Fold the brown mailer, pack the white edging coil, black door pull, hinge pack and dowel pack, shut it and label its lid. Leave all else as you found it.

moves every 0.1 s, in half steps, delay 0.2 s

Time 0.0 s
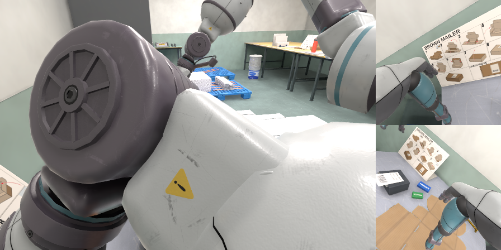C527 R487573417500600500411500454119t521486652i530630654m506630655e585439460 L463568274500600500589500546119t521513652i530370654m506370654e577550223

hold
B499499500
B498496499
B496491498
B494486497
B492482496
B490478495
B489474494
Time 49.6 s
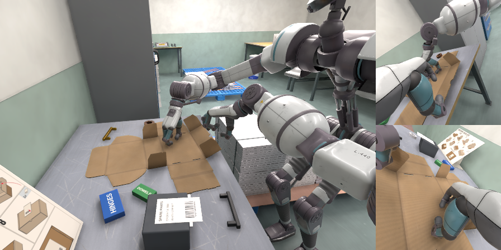C527 R485625457500600499451499413016t525533631i526585633m509554592e552582579 L530605442481597512583523449029t524476634i524408635m509446593e593570311

L500536513499460502500
L496540511497458501500
L492544507496458498500e475554566
L488544505496458498500e476548564
L478538499498464499500e482538554
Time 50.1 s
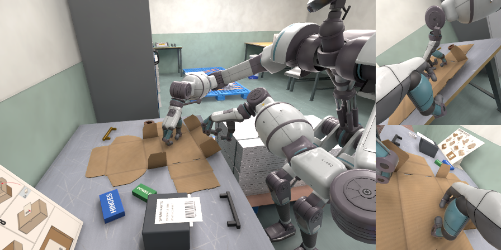C527 R485625457500600499451499413016t525533631i526585633m509554592e552582578 L531613446476597505596525485029t524476634i524408635m509446593e588586326

L466532495496472498500e485526540
L451516489498482492500e483504523
L444498485500492484500e479486509
L442484484503498474500e475474504
L449476486503500465500
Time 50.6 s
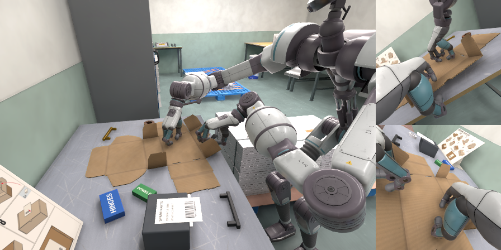C527 R485625457500600499451499413016t525533631i526585633m509554592e552582578 L525621445478597498597522513029t524476634i524408635m509446593e584594337

L452472488506500460500
L456476489507500458500
L457484490507500458500
L462496491505502457500t500498499e471478520
L472510494506502460500t500498498
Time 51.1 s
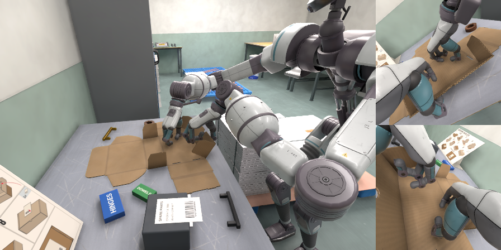C527 R485625457500600499451499413016t525533631i526585633m509554592e552582578 L514615442507600501599493514030t524477634i524408635m509446593e577588340

L482524495505500462500t500497498
L490534497505500471500
L494536499501500485500
L495536497t500498499
L496534498
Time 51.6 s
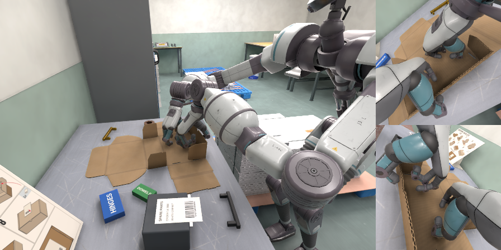C527 R485625457500600499451499413016t525533631i526585633m509554592e552582578 L510617441537593505592463512029t524476633i524408635m509446593e572586345

L499536497
L499536497t499498499i499497501
Li499496502
Li499495503
Li499494503
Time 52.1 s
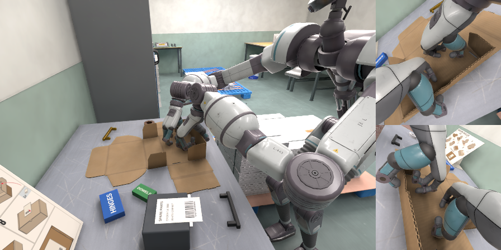C527 R485625457499600499451499413016t524533631i526585633m509554592e552582579 L510620441536593506592463512027t525476633i525411633m509446593e573587345

R502520501t500496502
R502504501i500503502 Lt498499500i499493503
R500480500t500494502i499504502m500500501 Li499492503
R493444501t500495501i499504502 Li498492504
R485416503500498500500m500500501 Li498491504
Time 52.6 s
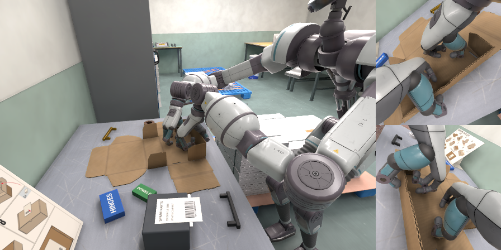C527 R485624457500600500451500413018t524531632i525586634m509554592e552582579 L510621441535593506593464512027t525476633i525411634m509446593e574588345

R467424507501486498500i500501500 Lt498499500i498490504
R446446511501472494500
R428464515502464492500 Li498489504
R418472517500462491500
R417478518499460493500 Li498488504
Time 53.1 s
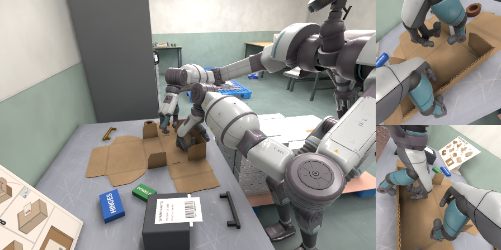C527 R480608458501600500459501409025t524527633i525590635m509554593e547577577 L510620441535593506593464512027t524476633i525411634m509446593e574588345

R417480518499460493500 Li498487504
R424490518498462492500
R434502516494462490500e456488439 Li498486504
R441514516491464488500 Li498485504
R446518516489464487500
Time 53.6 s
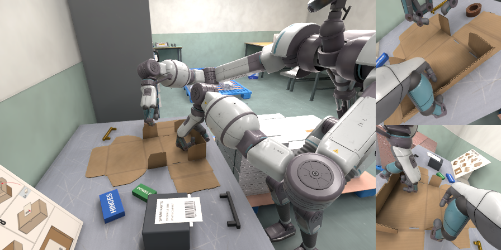C527 R463601462506600500490501401025t524527633i525590635m509554593e535575563 L510620441535593506593464513027t524476633i525411634m509446593e574588345

R449524513491468488500 Li498484504
R458520511492472489500
R471514507497484494500 Lt499499500i498483505
hold
Li497482505
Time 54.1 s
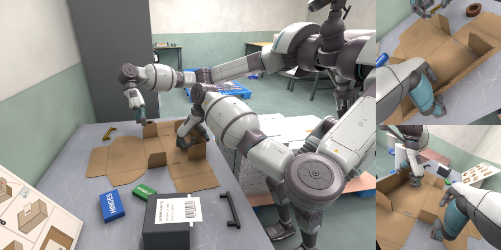C527 R450604466518598494522490403025t524527633i525590635m509554593e525573546 L510620441535593506593464513027t524476633i525411634m509446593e574587345

hold
Li497482504
Li497481504
R494508499
R491510500 Li497480504
hold
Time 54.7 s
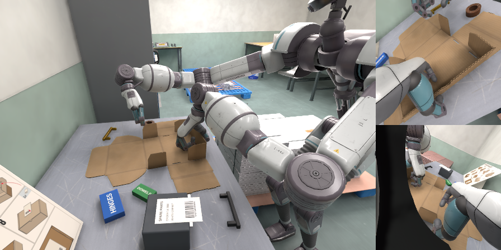C527 R449604467519598494525490404025t524527633i525590635m509554593e524572544 L510620441535593506593464512027t524476634i525410635m509446593e574587345

Lt499499499i497480505
Li497479505
Lt500499499
hold
R496512500t500503500i500497500 Li497478504
R498524499t500505500i501495500
R501540498
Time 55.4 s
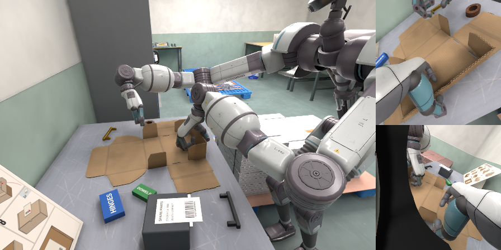C527 R449605467519598494525490404025t524527633i525590635m509554593e524572544 L510620441535593506593464512028t524476633i525410635m509446593e574587345

R502554496t500503500i501495500 Li497477505
R502558496i500495500 L496534498
R502552496t500502500i500495500
R499536497t500502500i500495500
R497522501t500503500i501495500 Lt500499499i497476505
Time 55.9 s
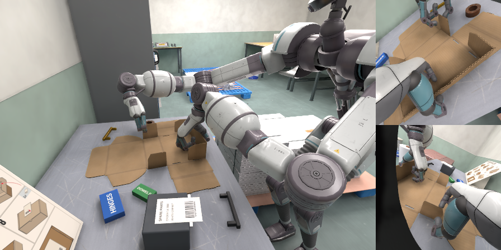C527 R451615466519598494525490404016t524532633i526582635m509554593e526576544 L510620441535593506593464512028t524476633i525410635m509446593e574587345

Rt500503500i501495500
Rt500504500i501495500
Ri500495501 Li497475505
Rt500504500i500495501
Rt499504500i500495500 Li497475504
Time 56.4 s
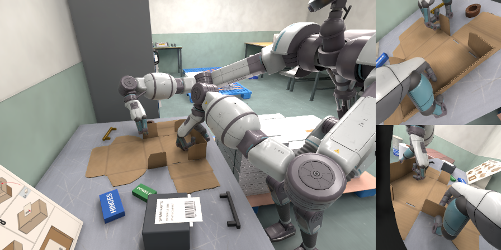C527 R451618466519598494525490404007t524537634i527574635m509554593e527578544 L510620441535593506593464512028t525476633i525409635m509446593e574587345

Rt500504500i501494500
Rt500505500i501495500
R494506499t500505500
Rt500505499 Li497475504
Rt500500499i500499499
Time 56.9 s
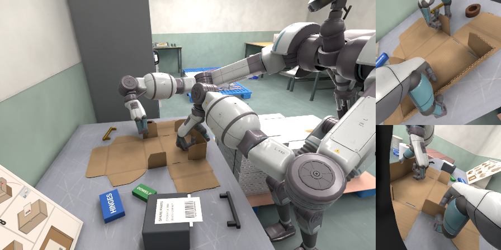C527 R451617466519598494525490404000t524543634i528566636m509554593e527578544 L510620441535593506593464512028t525476633i525409635m509446593e574588345

R497504501500500504500t501505497i501493496m500500498
R502496501497498514500t501511494i502487492m500499496
R507488504496498525500t502517491i503484489e527500556
R513484505493500533500m500500496 Lt500500499i497474504
R519482508493500537500t502517491i502483489m500500496
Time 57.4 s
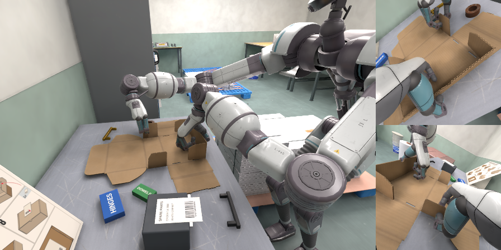C527 R452616466512599493526490404000t525546633i530564635m509554590e528579547 L510620441535593506593464512028t525476633i525409634m509446593e574588345

R521480507493500537500m500500496
R524482506493500537500m500500496
R526484507492500539500m500500496
R527488508492500539500
R527490508492500539500m500500497
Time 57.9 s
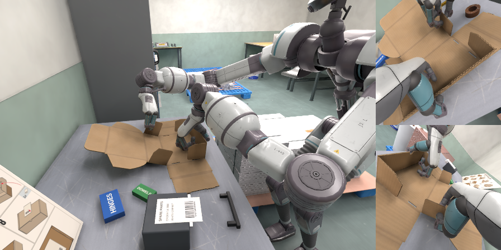C527 R456612467480597489528494404000t523546633i528564636m509554584e539580564 L510620441535593506593465512029t525476633i525408634m509446593e574588345

R527492508493500537500 Lt501499500i497476504
R527496508493500537500i504483487m500501498
R527498508492500536500e560484565
R528500506491502538500m500502499 Lt500499500i497476505
R528502506491502538500
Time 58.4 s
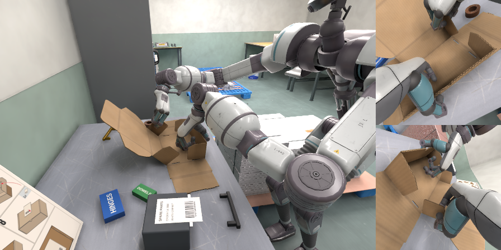C527 R462609468448584483528498404000t524546633i528564636m509555580e553579581 L510620441535593506593464512029t525476633i525408634m509446593e574588345

R528504506492502539500
R528506506493500537500
R530510507492502536500 Li497477505
R531512506492502536500
R531514506492502532500
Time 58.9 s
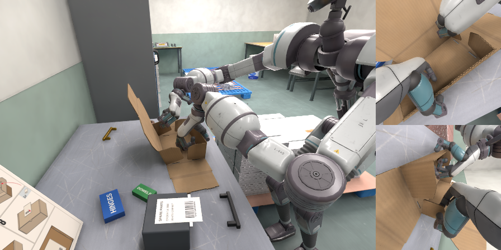C527 R468608470423561479526500404000t524546633i528564636m509556579e567576594 L510620441535593506593464511029t525476633i525408635m509446593e574588345

R525512504494500524500
R515508501498500512500
hold
hold
hold
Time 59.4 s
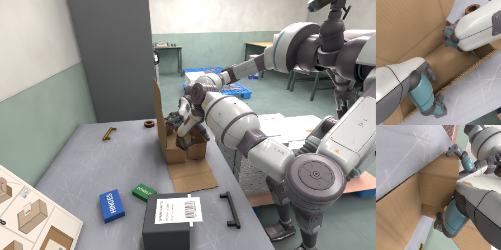C527 R473610471412542477525500403000t524546633i528564636m509556579e578578599 L510620441535593506593464512029t525476633i525408635m509446593e574588345

R502502501499500506500 L497536496i498488504
R504504502496500516500 L495536497t499497499i499498501
R505506503494502519500 L495536497t500493498i501504499m500500497
R504506502494502519500 Lt500488497i501508498m500501496
R504506502498502512500 Lm500501496
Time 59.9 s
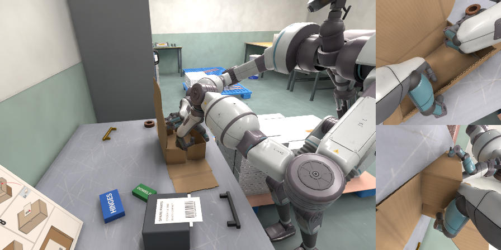C527 R473610471410537477525500403000t524546633i528564636m509556579e580580599 L509620441535593506593464511027t525476633i525410634m509446593e574587345

Lt500490498i500503500m500500496
Lt500492498i500501501m500500496
R502508501 Lt500494499i500499502m500500496
Lt500496499i499498502m500500496
R502508501498500508500 L504522497t500497499i499497502m500500498
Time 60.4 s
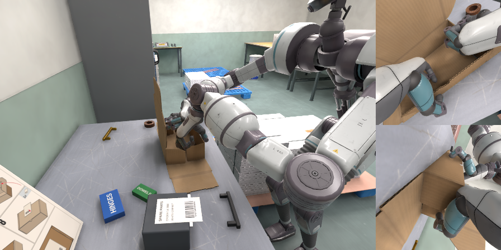C527 R473610472408531478524500403000t525546633i528564636m509556579e584584599 L509621441535593506593464512023t525474633i526415632m509446587e574587345

L507506499t500499499i499496502m500500503
L511476501499502493500t499502500i499495503m500500508
L512436502499508502500i499496502m500499508e484466491
L512404502498514512500t500503500m500499506
L509394500498518520500t500501500
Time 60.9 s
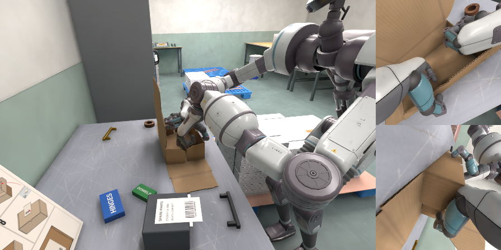C527 R473610472408531478524500403000t524546633i528564636m509556579e584584599 L510617441537593505592463511026t524474633i525409635m509446589e573587345

L508412493500522521500
L505442478501526519500
L505470462505530516500
L505490450506532515500
L503498445507534515500e562500424
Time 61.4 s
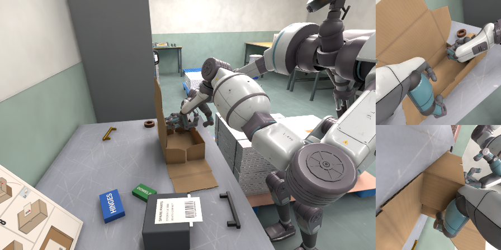C527 R473609472407530478524500403000t524546633i528564636m509556579e584584599 L512597439522598500597478495029t524476633i524408635m509445593e571577339

L504502443507534517500e569500424
L504500443507534517500
L505502441507534515500
L503502440507534515500
L503502440509534516500
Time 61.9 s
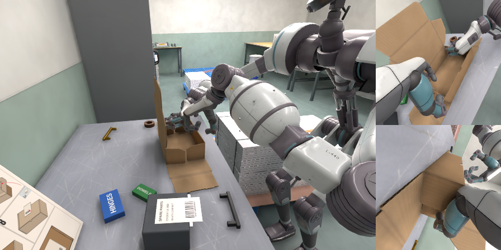C527 R473609472407531477524500403000t524546633i528564636m509556579e584584599 L512596426507600500594493466029t524476633i524408635m509445593e586576321

L502504442507534515500
L500506441507534515500
L496510441507536513500
L491514438505536507500
L485518435504538502500
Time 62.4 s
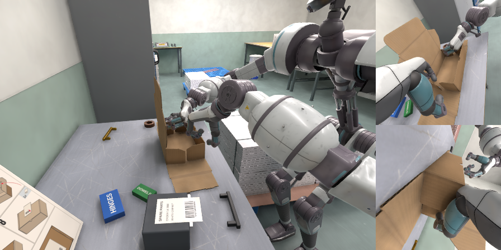C527 R473609472407530477524500403000t524546633i528564636m509556579e584584599 L513596410492600506577510437029t524476633i524408635m509445593e605576307

L482522433500538500500
L482522433500538500500
L481524435500538500500
L482528438499538497500
L483532443499538497500
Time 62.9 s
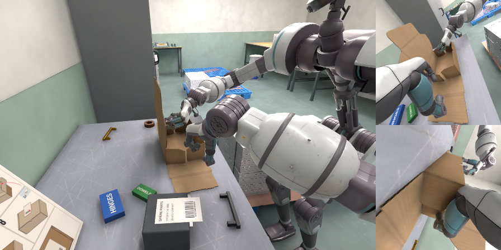C527 R473609472407531478524500403000t524546633i528564636m509556579e584584599 L509601393493599511552513415029t524476633i524408635m509445593e614574301

L487542452498534499500e486504508
L495564463498526499500e492514510
L500574479498518499500e499522511
Rt502516491i504482486 L500572496498510499500e500526512
L497558505e500522512
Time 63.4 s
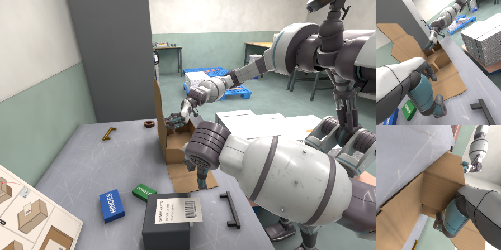C527 R473609472407531478524500403000t524546633i528564636m509556579e584584599 L506612381497599512526513404029t524476633i524408635m509445593e612576303

L497550510e501520510
L496534511e498514508
L497518514e494508506
L497510519e493506508
L495510522e492506510
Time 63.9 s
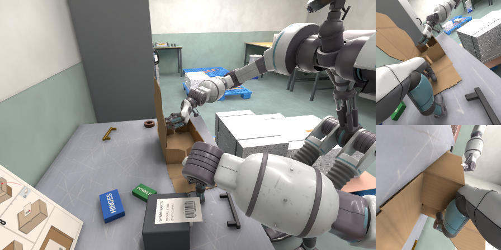C527 R473609472407530478524500403000t525546633i528564636m509556579e584585599 L506623382497599511523512403028t524475632i524408635m509445593e612581306

L497508519t500501502
L499508511
hold
hold
L499500506
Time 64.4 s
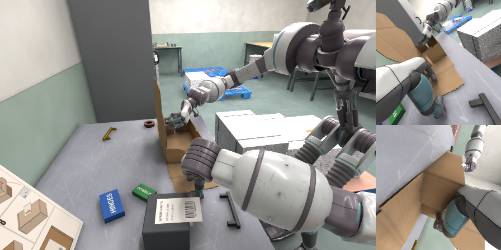C527 R473609472407530478523500403000t525546633i528564636m509556579e585584599 L505623385497599511523511403029t524477633i524408635m509445593e610581307

L498488508504502500500
L499472511508502502500t501499500
L498458512512500502500t500497499
L496446520518500505500
L494444528522500505500t500496497
L491448541520500504500t499496497
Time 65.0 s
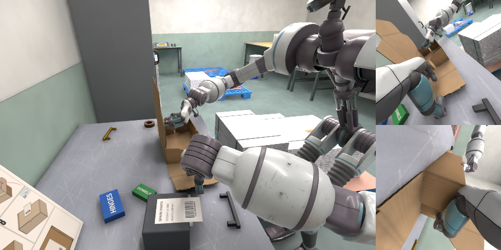C527 R473609472407530478523500403000t525546633i528564636m509556579e585585599 L505617386496599516523517404031t525478635i524408635m509445593e610581307

L490456547517500502500t499496497e484502509
L490466547511500501500
L492480535506500501500
L497490505502500501500t500499500
L504500475496500500500t500500501
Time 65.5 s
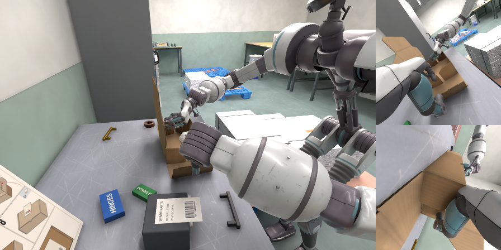C527 R473609472407530478523500403000t524546633i528564636m509556579e585585599 L503605396493596529522529407027t524474632i524408635m509445593e608582308

L511522447488500498500
L514546437482500495500t500501501
L512574449481500494500t500501501
L508586477481500494500t500502501e504506500
L505564528490500497500e492512510
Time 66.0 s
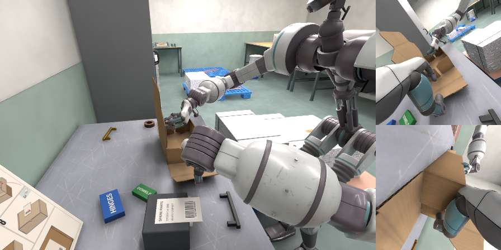C527 R473609472407530478523500403000t524546633i528563636m509556579e585585599 L505611386495598521523521405027t524474633i524408635m509445593e610580306

L504520568500500500500t500501500
L506476590508500502500
L508450586510500503500
L503438579499500502500
L494442570486500497500
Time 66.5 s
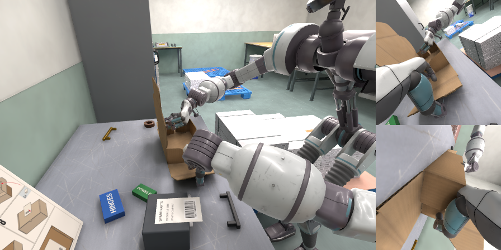C527 R473609472407530478524500403000t524546633i528564636m509556579e585585599 L507618397496598518523518404029t524476634i524408635m509445593e609583308

L488454560474500493500e422448526
L488470551466500491500
L489476549464500492500t500498499
L489482549464502492500
L488488551464502492500t501497499m499501499
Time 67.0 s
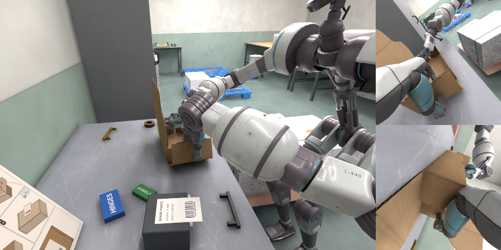C527 R473609472407529478523500403000t524546633i528563636m509556579e585585599 L506606411500600500523500403030t524477634i524408635m509445594e594575314

L487494550464500492500
L487496550468498492500
L489494542474500493500
L496486511494500499500m501500500
L504478480516500504500
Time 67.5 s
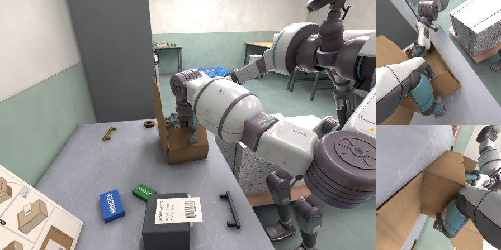C527 R473609472407530478523500403000t524546633i528564636m509556579e585585599 L503602422507595470522470407028t524475633i524408635m508446593e574563327

L510468453532498508500e563518434
L513466443538500509500
L508466440541500509500
L506470439541500509500t500501500
L503474436541500509500
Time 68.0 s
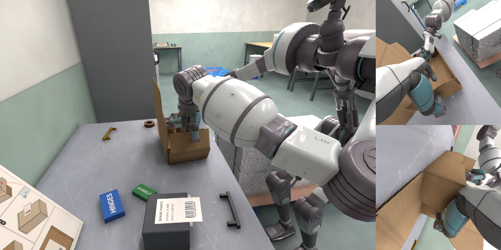C527 R473609472407530477524500403000t524546633i528563636m509556579e585585599 L505595416502599488523488403027t525475633i524408635m509446593e580564321

L501478435541500509500
L500482434541500509500
L500482434541500509500
L501484428539500508500e569536474
L501488423537500507500e563534480
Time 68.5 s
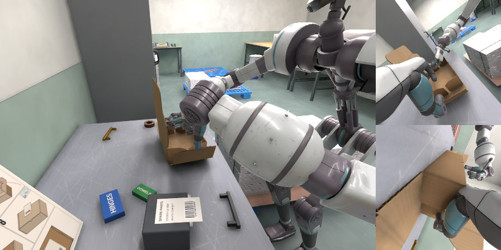C527 R473609472407530477524500403000t524546633i528564636m509556579e585584599 L505588401494597523522524406028t525476633i524408635m509446593e600574309

L501490428533500507500e552530488
L499494440527500505500
L498498467514500503500
L500502488
hold
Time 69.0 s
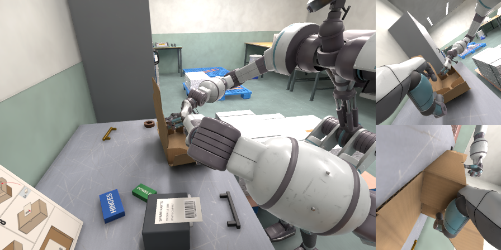C527 R473609472407530477524500403000t524546633i528564636m509556579e585585599 L505584386488586550520551416028t525476633i524408635m509446593e615582305

L498502499500500500500
L498502499
hold
L504508493
L512518479503498499500
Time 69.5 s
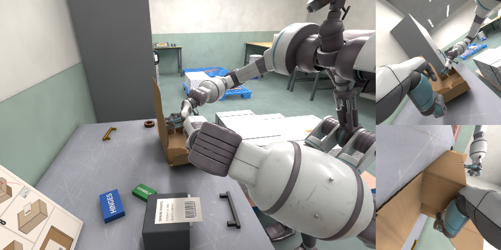C527 R473609472407530478524500403000t524546633i528563636m509556579e585585599 L505585385488586550519552417028t525476633i524408635m509446593e616583305

L520542468504498500500
L523572462506496501500
L517596477506498501500e545538504
L503604506504498500500e524540515
L488586548504500500500e496542528
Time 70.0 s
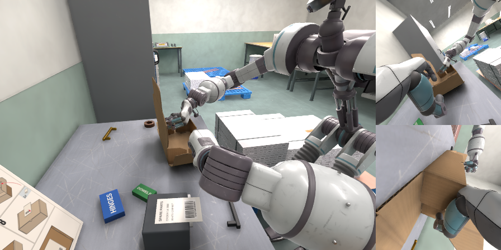C527 R473609472407530477524500403000t524546633i528563636m509556579e585585599 L509595379486584553521554419028t525476633i524408635m509446593e623587304

L476552585e474538536
L472512605505500503500e458530539
L471486612507500504500e456524540
L471478607508500502500e453520540
L472478605506500501500e451516539
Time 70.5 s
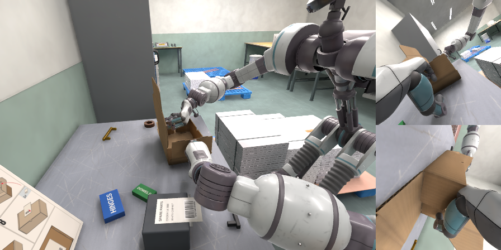C527 R473609472407530478523500403000t524546633i528564636m509556579e585585599 L505609396485581557520559421028t525476633i524408635m509446593e621597311

L474488598500500500500e451508535
L478496586491498500500e452494526
L482500566481500497500e450476512
L488510543472500494500i499496503e450458500
L493512521465500490500i499496502
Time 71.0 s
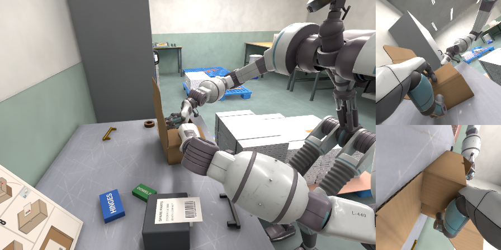C527 R473609472407530478523500403000t524546633i528563636m509556579e585585599 L500604418485581557520559422026t525476633i525411633m509446593e608599320

L495510509460498490500i499497502
L497510505460498490500
L498510504459500491500i500499501
L498512504459500491500
L497512505459500491500i500501500
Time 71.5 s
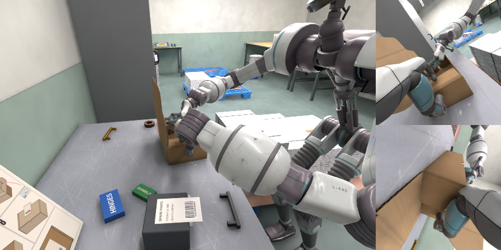C527 R473609472407530478523500403000t524546633i528564636m509556579e585585599 L498607423493596528524529408029t525476633i524406636m509446593e596586319

L497512505459498491500e446444516
L496512503457498495500e447444519
L497512501458498498500i500501500e449448522
L499514502459498496500e451452528
L499514502459498496500i500501500e450456534
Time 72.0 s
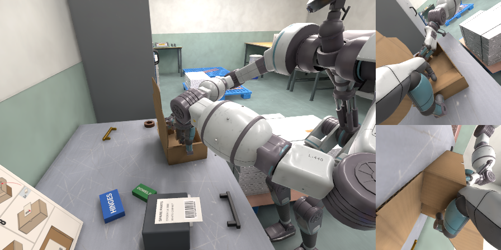C527 R473609472407530478523500403000t524546633i528564636m509556579e585585599 L498611422499600493526493404029t525476633i524407636m509446593e583573322

L498514504458498498500i500501500
L496514503458498498500
L497512501458498498500
L496512498458496498500
L498510499458496498500t499500500
